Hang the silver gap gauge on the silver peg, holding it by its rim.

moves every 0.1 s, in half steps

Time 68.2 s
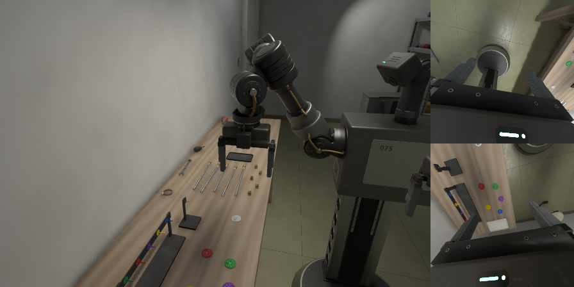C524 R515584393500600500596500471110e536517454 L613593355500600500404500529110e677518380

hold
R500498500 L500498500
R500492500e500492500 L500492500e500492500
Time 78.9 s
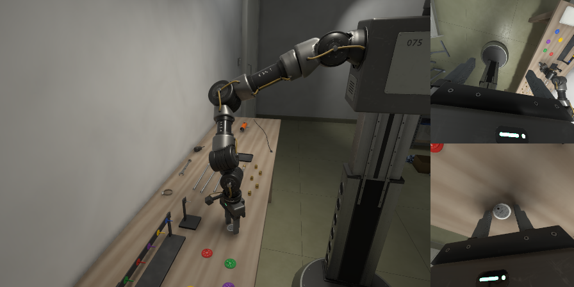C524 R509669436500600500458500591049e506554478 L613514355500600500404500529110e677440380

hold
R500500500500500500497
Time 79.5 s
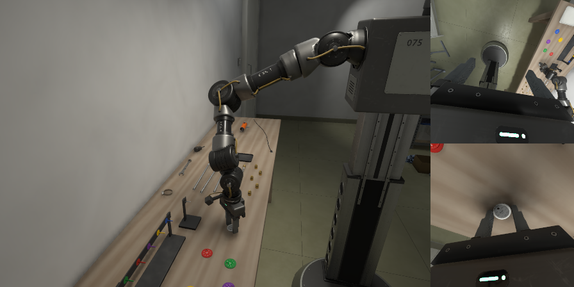C524 R509669436500600500458500591040e506554478 L613514355500600500404500529110e677440380

hold
R502500500500500500497
hold
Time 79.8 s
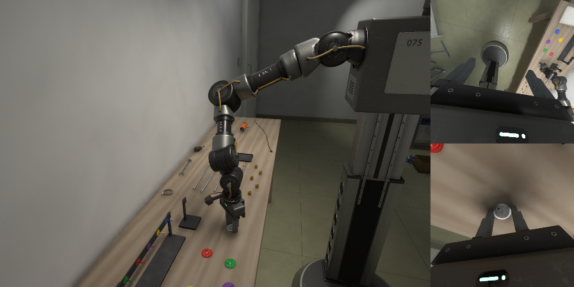C524 R509669436500600500458500591038e506554478 L613514355500600500404500529110e677440380

R502496500
R500488502
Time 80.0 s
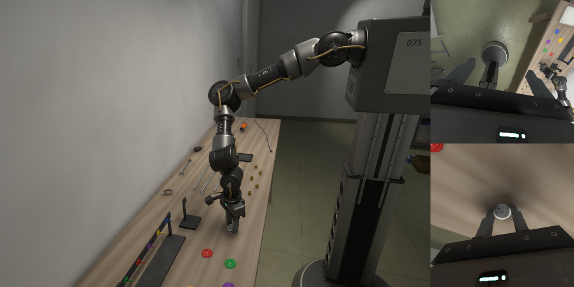C524 R509669436500600500458500591038e506554478 L613514355500600500404500529110e677440380

R500476502
R500468500
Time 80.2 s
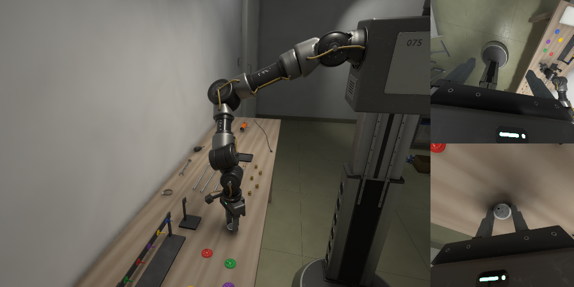C524 R509667436500600500458500591038e505552478 L613514355500600500404500529110e677440380

R500466500
R500474500
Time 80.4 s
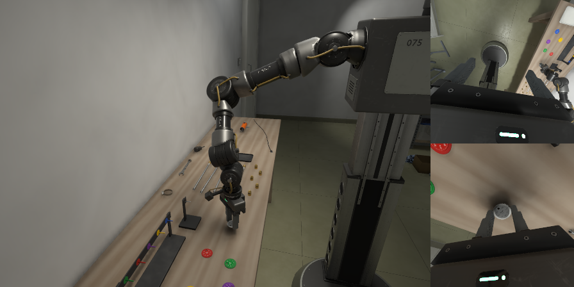C524 R509664436500600500458500591038e504550479 L613514355500600500404500529110e677440380

R500484500
hold
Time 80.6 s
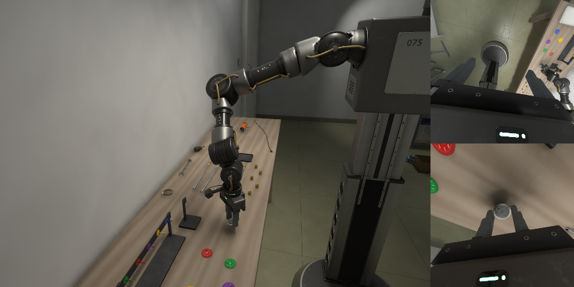C524 R509662436500600500458500591038e504548479 L613514355500600500404500529110e677440380

hold
R500498500
hold
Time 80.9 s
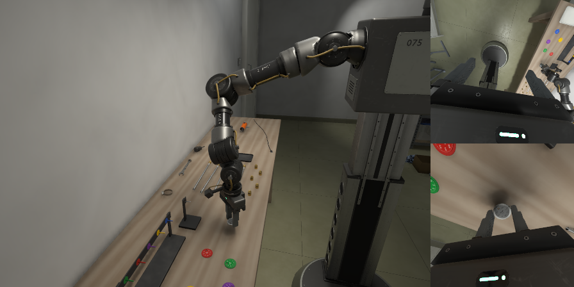C524 R509662436500600500458500591038e503548479 L613514355500600500404500529110e677440380

R500498500
R498496500500504502500
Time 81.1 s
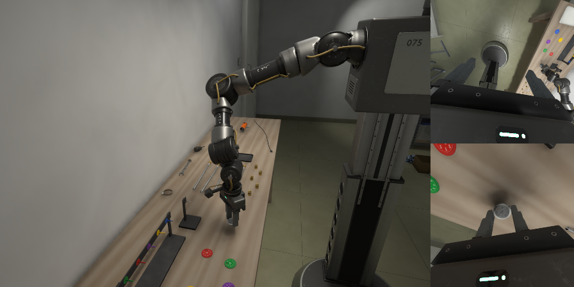C524 R509662436500600500458500591038e503548479 L613514355500600500404500529110e677440380

R496492501501512506500
R492488502502520512500
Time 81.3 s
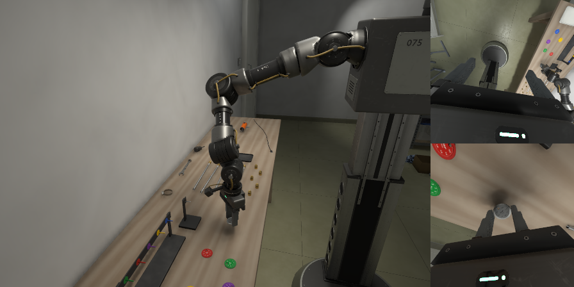C524 R508661436498600501462498593038e503548479 L613514355500600500404500529110e677440380

R488486502503526516500
R484484503504530520500
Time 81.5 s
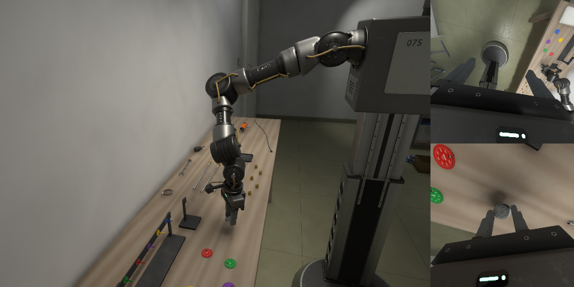C524 R507659436492600502471496596038e503547479 L613514355500600500404500529110e677440380

R482486504503530524500
R482488502501530526500
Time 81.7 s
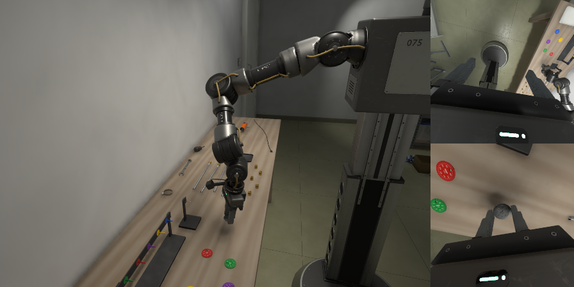C524 R505658437484599505482493598038e503548479 L613514355500600500404500529110e677440380

R480488502501530526500
R478490503501528526500
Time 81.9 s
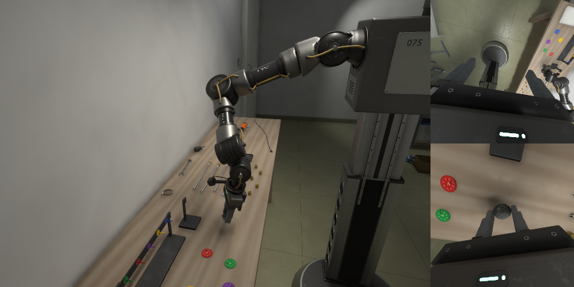C524 R503657437476597507493491599038e504549478 L613514355500600500404500529110e677440380

R478492503500528529500
R477496505500526531500
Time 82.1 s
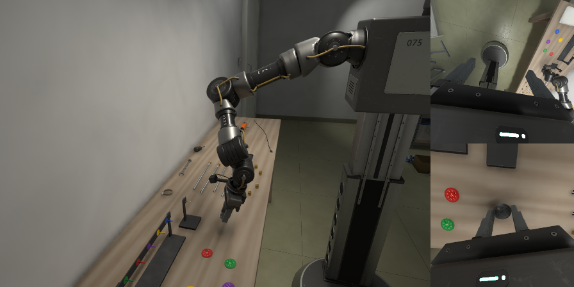C524 R501656437468594509503491600038e504551477 L613514355500600500404500529110e677440380

R477496505498526531500
R475498505498526531500
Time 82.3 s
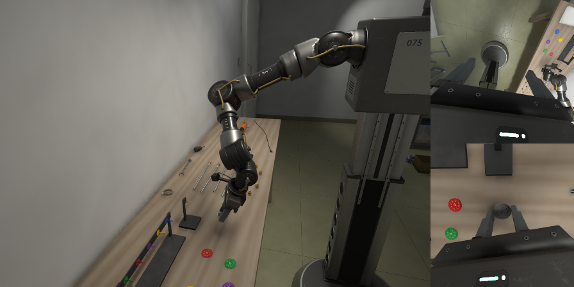C524 R498656438459590512512493599038e505554476 L613514355500600500404500529110e677440380

R474496503496524531500
R474498503497522533500
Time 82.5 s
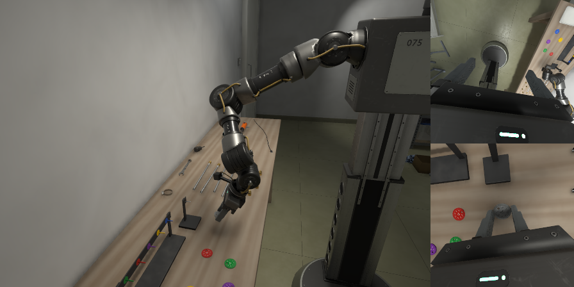C524 R496656438451586514521496598038e507557475 L613514355500600500404500529110e677440380

R475498505495522534500
R475498505495520534500
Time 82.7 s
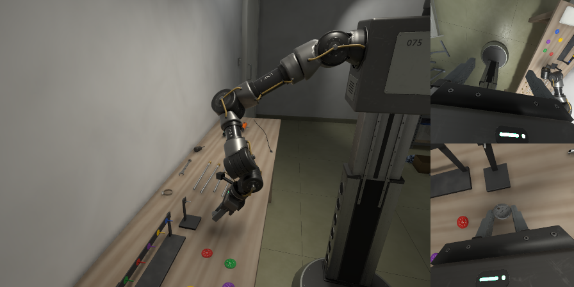C524 R493656439443580517528500596038e509561473 L613514355500600500404500529110e677440380

R475496505495520534500
R475496505493518536500
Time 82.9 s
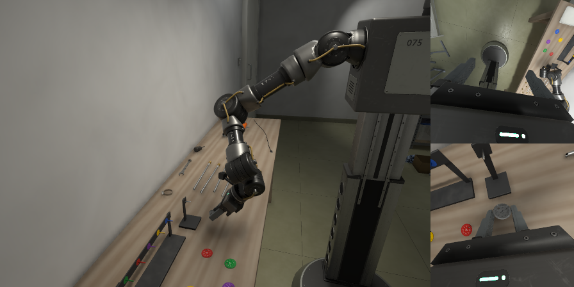C524 R491655439435574519534505594038e511565472 L613514355500600500404500529110e677440380

R475496505493518536500
R475494505493516536500e535550503
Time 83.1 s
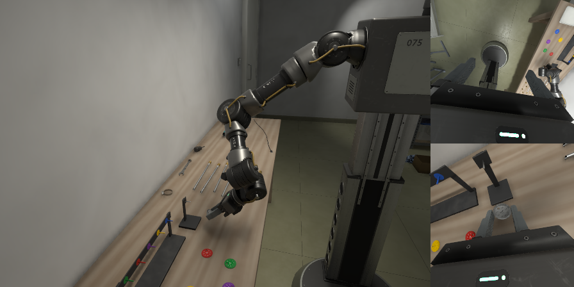C524 R488655439428566522539512591038e513569470 L613514355500600500404500529110e677440380

R475492505491514537500e533542511
R473488510492514539500e524530509
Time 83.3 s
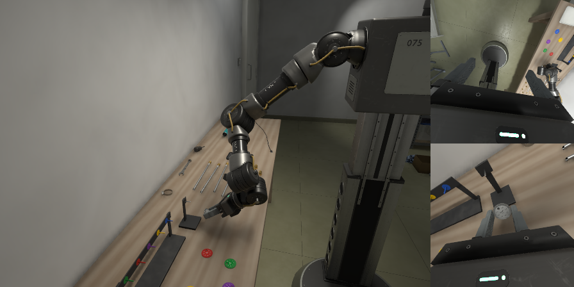C524 R485654440421557523541520589038e517574471 L613515355500600500404500529110e677440380

R475486507492512539500e516520497
R475482507492510539500
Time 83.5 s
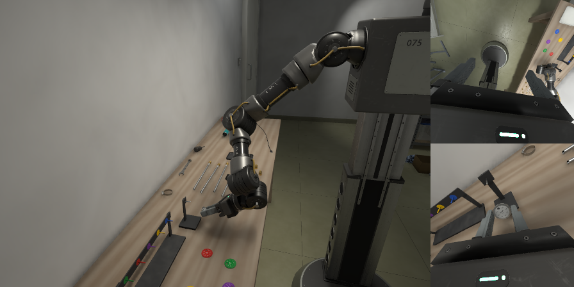C524 R483653441416547525542528587038e519576471 L613514355500600500404500529110e677440380

R477482505492508539500
R477478505490508539500
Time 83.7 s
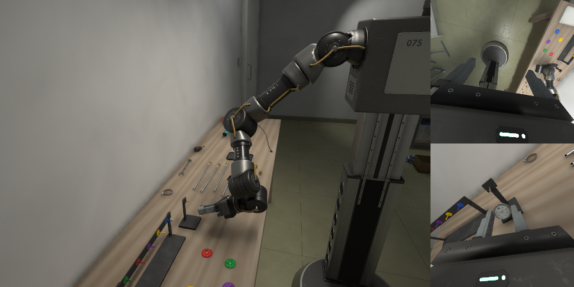C524 R480651441411537527540536584038e519577470 L613514355500600500404500529110e677440380

R478478505491506537500
R478478505493504536500
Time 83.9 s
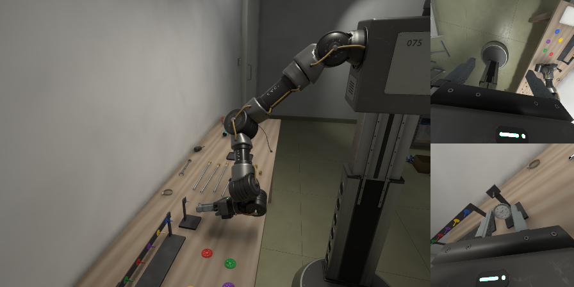C524 R478649442408526527537543583038e520578468 L613514355500600500404500529110e677440380

R481480506495504534500
R483482506497502523500
